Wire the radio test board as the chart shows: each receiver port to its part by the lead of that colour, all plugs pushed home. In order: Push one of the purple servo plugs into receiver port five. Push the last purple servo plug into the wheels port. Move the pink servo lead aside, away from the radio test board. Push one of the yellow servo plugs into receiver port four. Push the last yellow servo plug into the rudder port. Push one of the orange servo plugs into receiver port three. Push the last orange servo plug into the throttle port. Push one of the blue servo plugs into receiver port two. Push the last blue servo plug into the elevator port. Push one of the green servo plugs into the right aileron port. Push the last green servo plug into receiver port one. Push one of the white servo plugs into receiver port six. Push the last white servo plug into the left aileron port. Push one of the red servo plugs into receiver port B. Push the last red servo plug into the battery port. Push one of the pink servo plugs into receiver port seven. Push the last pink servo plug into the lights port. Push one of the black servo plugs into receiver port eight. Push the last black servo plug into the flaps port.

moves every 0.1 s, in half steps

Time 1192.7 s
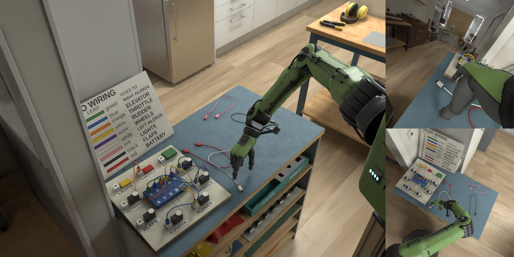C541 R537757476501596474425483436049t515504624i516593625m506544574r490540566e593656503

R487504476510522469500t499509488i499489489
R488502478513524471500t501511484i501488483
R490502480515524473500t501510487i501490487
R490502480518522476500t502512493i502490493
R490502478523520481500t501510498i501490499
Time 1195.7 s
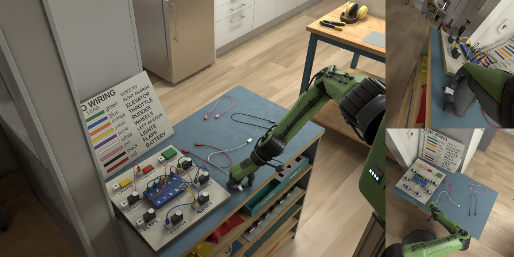C541 R533767464492600501403492476008t517530606i518563608m506543574r490540566e609673497

Ri500495500
Rt500504500i500495500
R500502498t500503500i500495500
Rt500499500i500498499
Rt501501499i501497498m500500497r500500498
Rt501502498i501497497r500500497
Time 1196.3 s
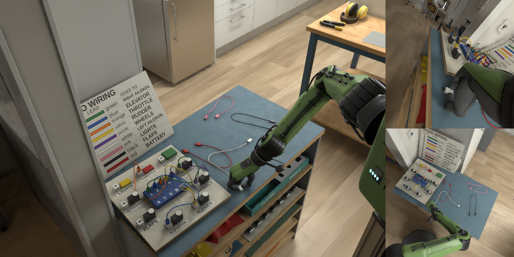C541 R533767464492600501403492476003t517533606i518559608m506543574r490540566e609673497

Rt501504498i501495498m500500497
R500500500m500500497r500500497
R500494500500500498500t500503499m500500497r500500497
R500488500499500496500m500500497
R498478500500500492500m500500497r500500497
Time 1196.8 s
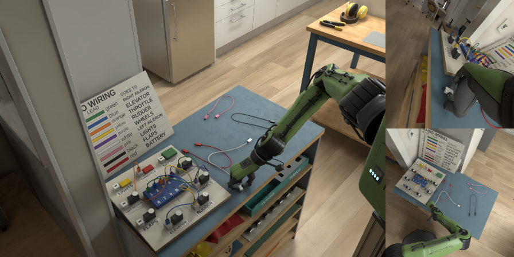C541 R533766464493600500403493476002t518534606i519558608m506544569r490540561e608671498

R500472500502500489500
R500466498508500486500m500500497r500501497
R500466498509502486500
R500478498506502491500
R500490498m500501498r500501499
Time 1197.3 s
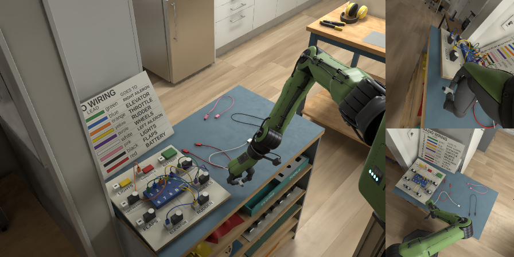C541 R533759464503600505403504477002t518534606i518558608m506544565r490541557e594657503

hold
hold
hold
R500500500
R493496495501502504500
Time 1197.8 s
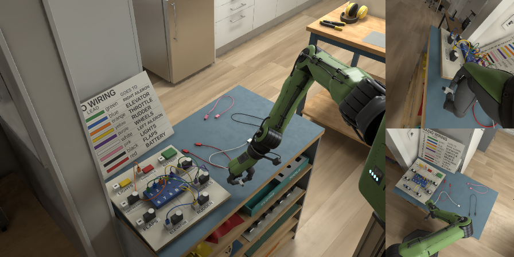C541 R533759464503600505403504477003t518534606i518558608m506545563r490542557e593657503

R481490487500508510500
R465482478499514516500
R453480468498518521500
R446482462496520523500
R441490457496522521500
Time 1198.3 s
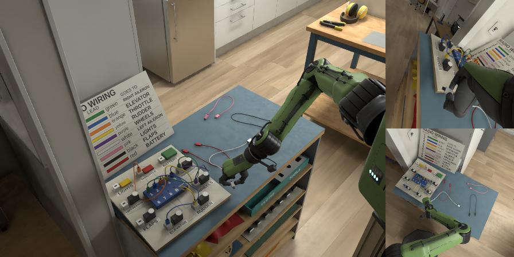C541 R524755458490599505401491489003t518534606i518558608m506545563r490542557e602671499

R451498469497520515500
R476508494499518504500
R499514516502512498500
R511514524501510494500
R512508520499506496500
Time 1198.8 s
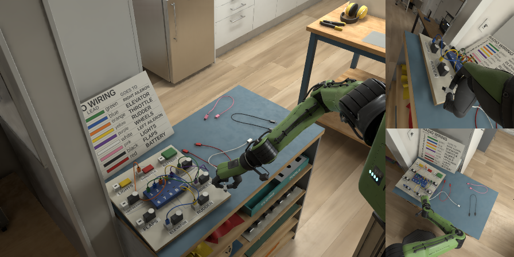C541 R519756457487599506401487503003t518534606i518558608m506545563r490542557e607683492

hold
R502500502
hold
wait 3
R502500500500500500500
hold
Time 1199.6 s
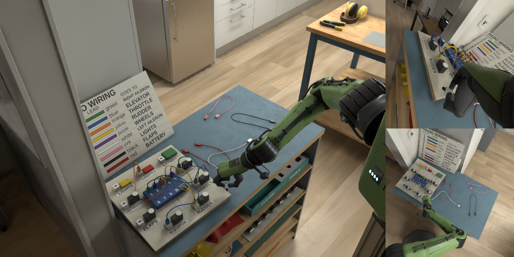C541 R520757459488599505401488505003t518534606i518558608m506545563r490542557e606682493

hold
hold
R500510500
R500518498500502500500
R500522498
R500518498
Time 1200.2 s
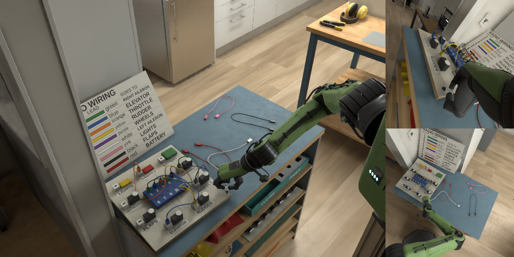C541 R520760458488599505401488505003t518534606i518558608m506545563r490542557e608686491

R500516500
R500514500
hold
hold
hold
Rt500501500i500498499
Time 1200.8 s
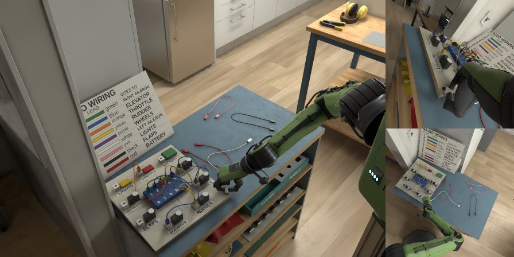C541 R520763458488599505401488505003t518534606i518558608m506545563r490542557e610688489

Rt501500500i500499500
Rt500498500i500502500
Rt500497501i500503500
Rt500495501i500504499
Rt499496500i499505500m500499503r500499502
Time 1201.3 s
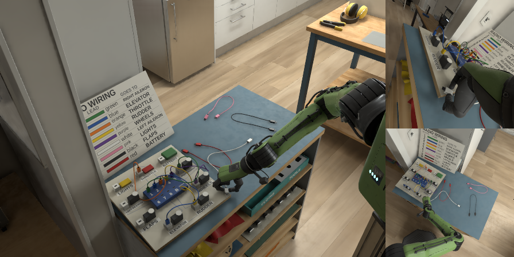C541 R520763458488599505401488505007t518531607i518561608m506545563r490542557e609688489

Rt499498499i499504500m500500506r500499505
Rm500500506r500498506
R500496500m500500506r500499506
R500490500m500499505r500500504
R500482500r500500503
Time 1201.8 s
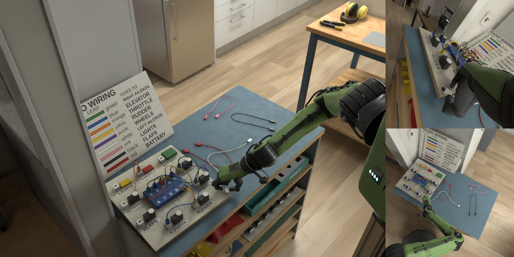C541 R520762459488599505401488505011t517528606i517565608m506544572r490540564e609687489

R502472502m500500502
R503464506
R502458510500500498500
R502466508
R500482502
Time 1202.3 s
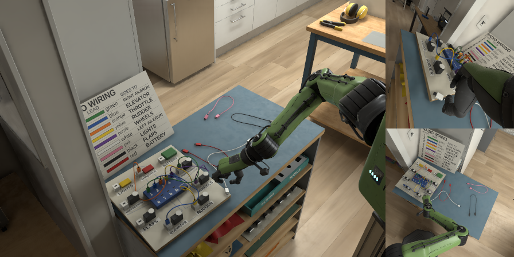C541 R520753460489599505401489505011t517528606i517565608m507543574r490540566e602674498

hold
hold
hold
Rt501500502i500501502
Rt501494509i498509510
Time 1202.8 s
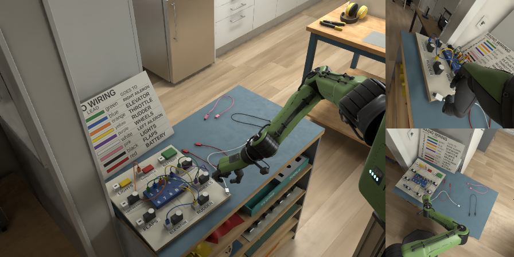C541 R520753460489599505401489505011t517528606i517565608m507543574r490540566e602674498

Rt502482517i497524517
Rt500470516i498532513
Rt499470509i500526505
Rt498478501
Rt497489498i500507498
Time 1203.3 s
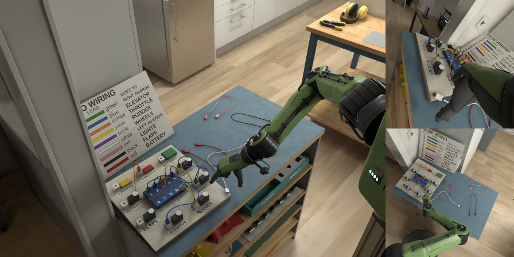C541 R520753460490599505401489505065t517493625i515602625m507543574r490540566e602674498

Rt498494498i500504499
hold
hold
hold
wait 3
R501494504489496498500t500513502i500487502
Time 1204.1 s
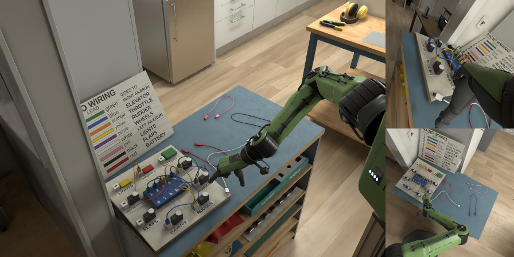C541 R520753460490599505401489505072t515487623i515606624m507543574r490540566e602674498

R500490508478490494500t500518502i500483502
R498490509477480488500i500485501
R496492503482474483500t499511500i500489500
R496492501486472480500t499511500i500489500
R494494501486472480500t500513500i500489500
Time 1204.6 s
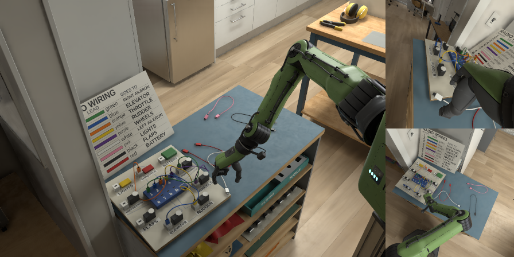C541 R520751461501599488401500489040t515509625i515584626m507544574r490540566e582650503

R494494501482476481500t500511500i500488500
R496494503476482482500t500509500i500488500
R498490509471488485500t500508500i500487500
R500488512468494492500t500509500i500494500
R502486512465502499500t500503500
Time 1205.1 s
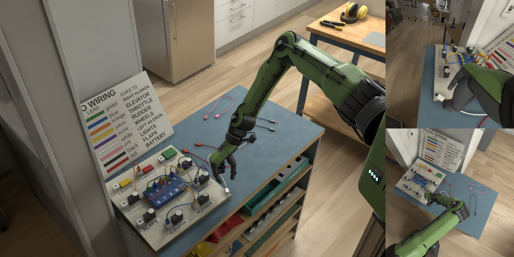C541 R520748461517593468404508474016t515524625i515566626m507543574r490540566e574643501

R506486511464508503500t501505499i501493499m500500499r500500499
R506488511465510507500t500504500i500497500m500500501r500500501
R504490511465510511500t500504499i500496499m499500500r500501500
R504492511466508515500t501508498i501494498m500500498r500501498
R504492511467508517500t500501500i500501500m500500501r499500500
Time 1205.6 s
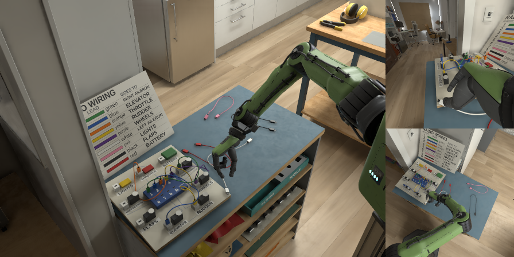C541 R520745463507580440402494480006t515531624i516560625m506544573r490541565e588656503

R506490511469506516500m500500501r500499501
R506490511469506516500
R506490511469506516500
R505490513467506517500
R505484515470504514500
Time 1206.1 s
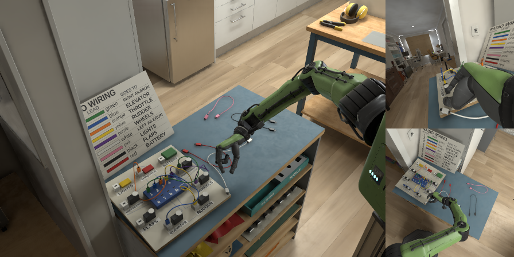C541 R521741466493560420404475490008t515530624i516563625m506544574r490540566e598671499

R505480515476500511500
R504484509485498505500
R501494504
hold
hold
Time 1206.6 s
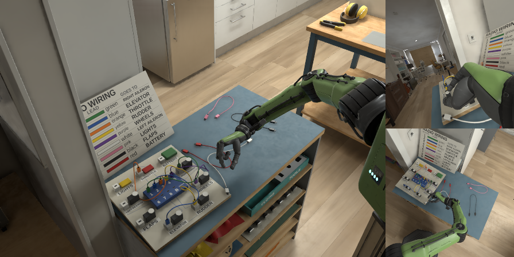C541 R522738468490549413405469493008t515530624i516563625m506544574r490540566e599676497

R500504500
R500516500e500518500
R500534500e502534500
R500550500e504548497
R498558500e504554497
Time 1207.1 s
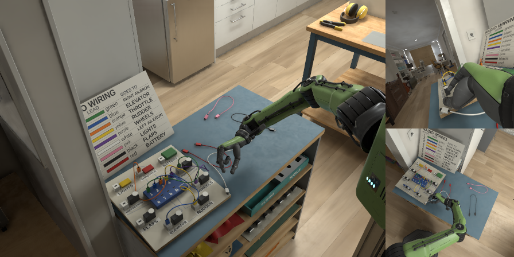C541 R522744468490549413405469493008t515530624i516563625m506544574r490540566e599682497

R498558500e504554497
R498552498e502550498
R498542498e498544500
R498524500e496528501
hold
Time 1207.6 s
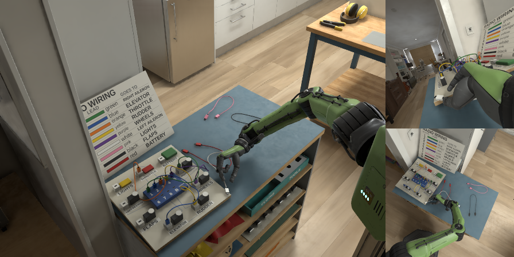C541 R522756468491549413405469493008t515530624i516563625m506544574r490540566e599694497

hold
hold
hold
R499502496
R497502486
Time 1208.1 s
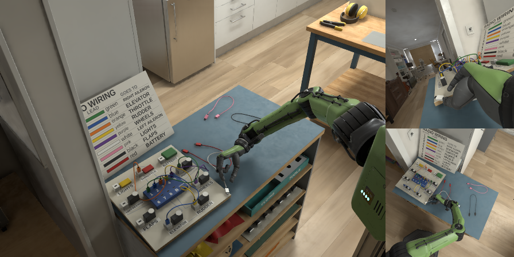C541 R522756468490549413405469493008t515530624i516563625m506544574r490540566e599693497

R497502472
R498504468500502502500
R498508470
R500512480502506502500
R499516486502506500500
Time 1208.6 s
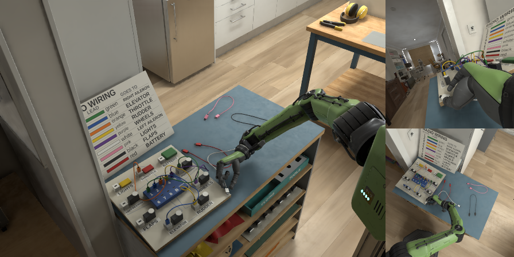C541 R521758461488550414405469495008t515530624i516563625m506544574r490540566e600695496

R500516492502506500500
R499514494502506500500
hold
R502502498
hold
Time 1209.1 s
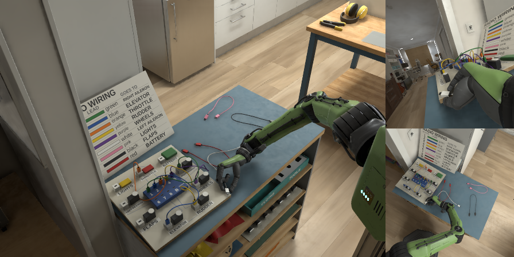C541 R521760460486550415405469498008t515530624i516563625m506544574r490540566e602697495

hold
Rt500505500i500497500
Ri500496500
Rt500505500i500496500
Rt500505500i501495500
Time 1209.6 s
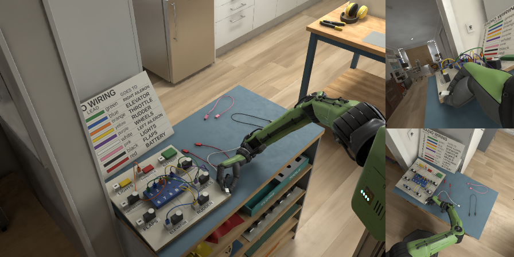C541 R521760460486550415405469498003t515534625i516561626m506544574r490540566e602697495

Rt500501499i500498499
Rt501505498i501494498m500500499r500501499
R500498500t501507497i501492497m500500497r500500497
R500494500500498500500t500505499i500495499
R500488500498496500500m500500497r500500497
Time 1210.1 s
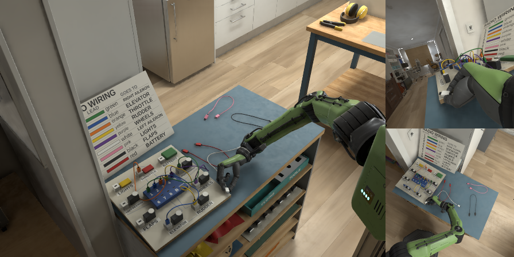C541 R521760460486550415405469497002t515535624i516559625m506544572r490540564e602697495

R498482500496494499500m500500497r500500497
R498478500496492499500m500500497
R498472500496488499500
R500470500494488499500m500500498r500501499
R500480498
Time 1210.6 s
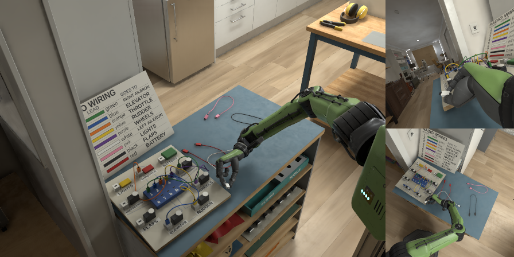C541 R521753460493547412405469491002t515535624i516559626m506544568r490541561e599693497

R500492498
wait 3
R500500500
R498488500498496498500t501508498i501493498m500500499r500501499
R498468500494488499500i501492497m500500497r500501498
R496444501489478498500t502510497i502491497r500501497
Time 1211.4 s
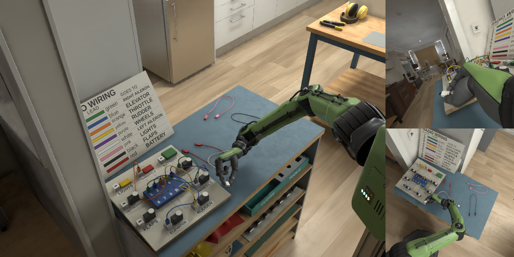C541 R521751460495545411405470489002t515535624i516559626m506544567r490542560e597691498

R494424499487472498500m500500497
R494410499485468499500t502511496i502491497m500501498r500501498
R496404499485468499500t501513496i501489496m500501498
R496402499485468497500t501514495i501487495r500501499
R497404496487468496500t502516495i502485495
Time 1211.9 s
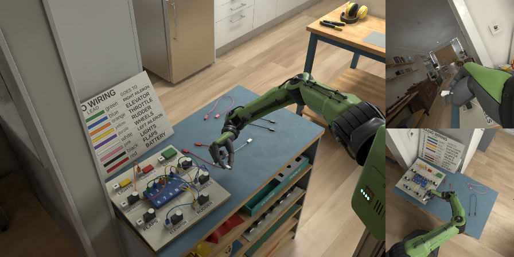C541 R520728460522534409411468467001t515536624i516558625m506545563r490543556e587680501

R497428496489476498500t502518494i503483494
R498464498494488499500t503520493i504481493
Ri503481492
Rt502513496i501486495
Rt502508498i499491497m500500499r500500499
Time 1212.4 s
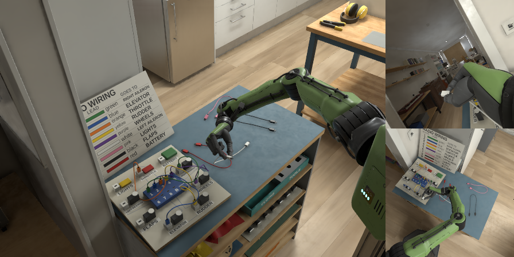C541 R520718460532529410415467459001t515536624i516558625m506545563r490543556e583677501

Rt502509497
Ri501492497
hold
hold
B506500504
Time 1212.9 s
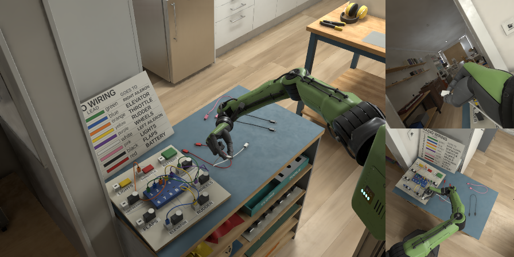C541 R520718460532529410415467459002t516536624i516559625m506545562r490543555e583677501

B520500512
B535501519
B542501522
B537500519
R502500500500498500500 B523500511
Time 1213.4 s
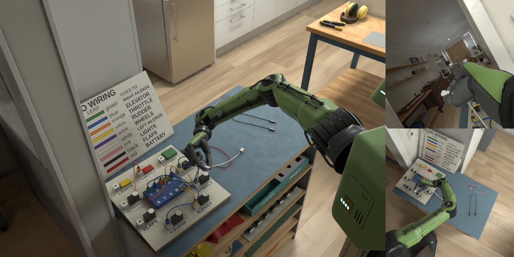C541 R499719448538529412417468454002t516536624i516559625m506545562r490543555e561677493

hold
hold
hold
hold
hold
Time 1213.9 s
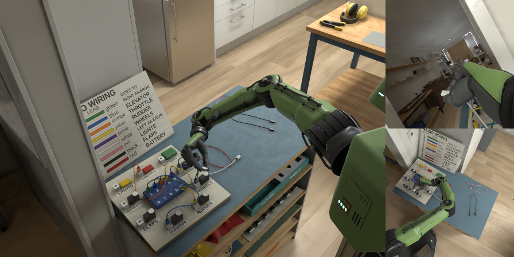C541 R499718447539529413418467453002t516536624i516559625m506545562r490543555e559677493

hold
hold
hold
hold
R498500498
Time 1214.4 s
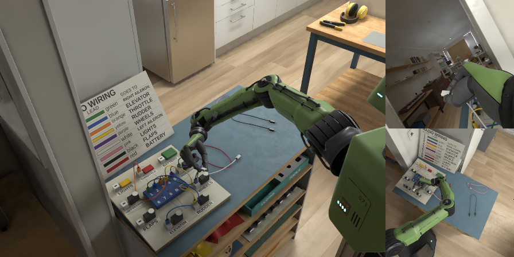C541 R499718447539529413418467453002t516536624i516559625m506545562r490543555e558677492

hold
hold
hold
hold
hold
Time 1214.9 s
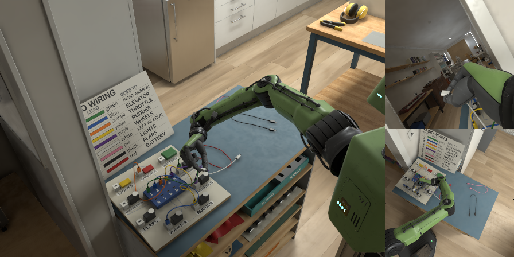C541 R499718447539529413418467453002t516536624i516559625m506545562r490543555e558677492

R477494498509504504500
R455490499520508510500
R447488498528506517500
R453490497529502523500t500510497i501490497
R458492496530500527500t500509497i501491497
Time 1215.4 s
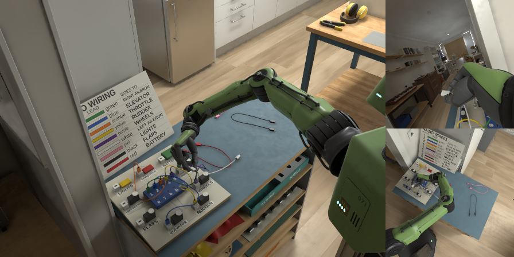C541 R489717447532547418420467450002t516536624i516559625m506545562r490543555e553669493

R460494495528500527500
R463496497526500530500
R463496497524498530500
R464496495523498532500
R464496493521498533500
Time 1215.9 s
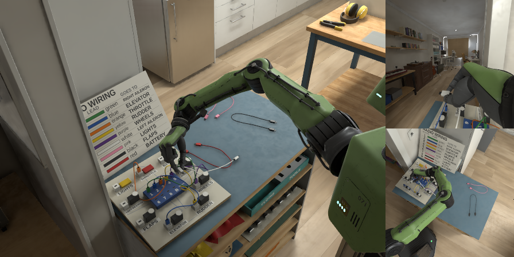C541 R479717447517571432431460440002t515535624i516559625m506545562r490543555e548660492

R466498492519500533500
R466498492519500533500
R467500488519500535500
R464504483521502535500
R463510477522506530500t501510497i501490497
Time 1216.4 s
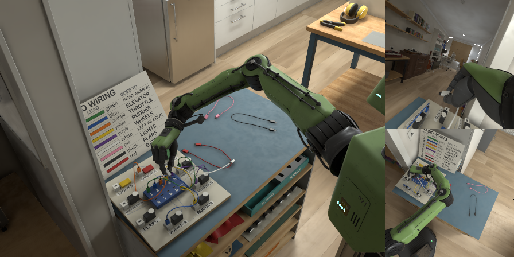C541 R469717444494584446444452432002t515535624i516559625m506545562r490543555e547657491

R462514473524512528500t501509497i501491497
R462516471525516526500t501510497i501490497
R464518472525520522500t501512496i502488496
R467516478524522520500t501514495i502486495
R472514481526522519500t502516495i503485495
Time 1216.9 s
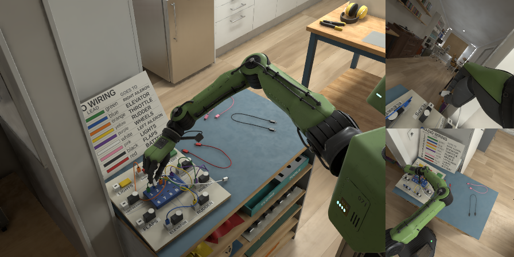C541 R459722439470590467444456430001t515536624i516559625m506545562r490543555e546655491

R477510484526522519500t502518494i503483494
R482508489528524517500t502519493i503481493
R486504492527524515500t502516494i502483493
R493500497529524513500t502510497i502489496
R498498500529522513500t502508498i502491497
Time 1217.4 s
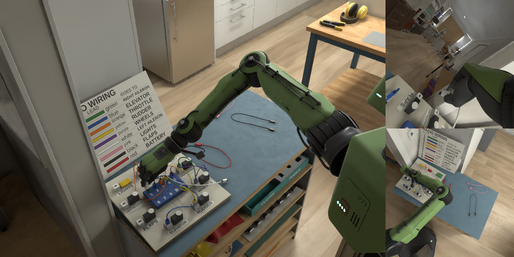C541 R454723438454589498436465432001t515536624i516558625m507545562r490543555e545653490

R503496506529522513500t502510497
R508494509531520512500t501510497
R512492512533518510500
R517494513534516506500t501511497
R520498517535512503500t501513496i501489496m500500501
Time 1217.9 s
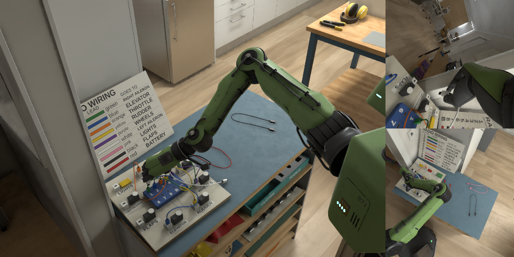C541 R455722441448581526428475435002t516535624i516559626m506545562r490543555e541648488

R515506515538506499500t501514495i501487495
R511518514535502493500t501512496i501488496
R502532510524502487500t501510497i501490497
R497542505509502486500t501509497i501491497
R496530503502502489500t501510497i502490497
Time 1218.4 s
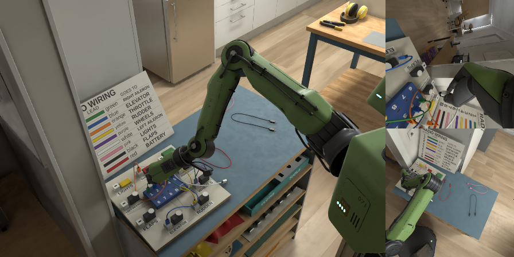C541 R458727445454574550424497435001t515536624i516559626m507545563r490543555e528636477

R500514500t501509497
Ri501491497
hold
hold
hold
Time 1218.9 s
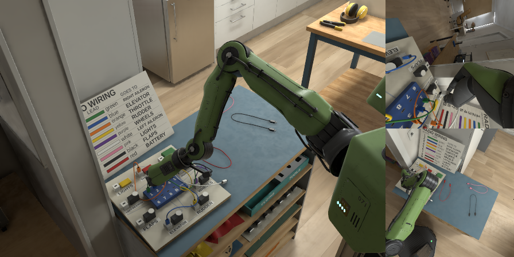C541 R458728445456575550424498435002t515536624i516559625m507545563r490543555e526635475

hold
R498498498
hold
hold
hold
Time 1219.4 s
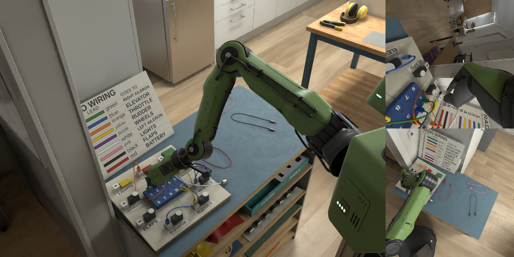C541 R458728445456575550424498435002t515536624i516559625m507545563r490543555e526634474

hold
R500504500
R500516500e495512495
R500534500e497532496
R500550500500500500500e495544495
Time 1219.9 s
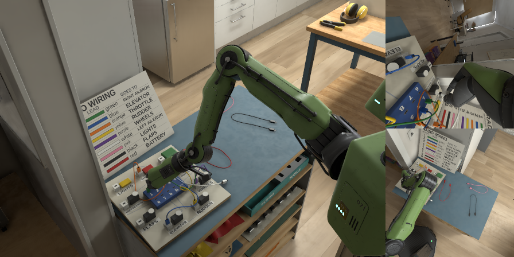C541 R458733445456575550424499435002t515536624i516559625m507545563r490543555e525637473

R500558500e489544488
R500558500e489544488
R500552498e495546493
R500544498e503546504
R500532500e511546512
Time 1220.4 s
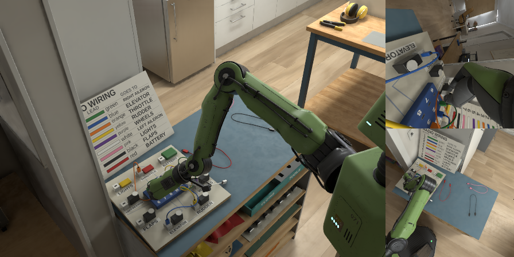C541 R458745445457575550424499435002t515536624i516559625m507545563r490543555e524649472

Re510528510
R502504500
hold
hold
R500500500
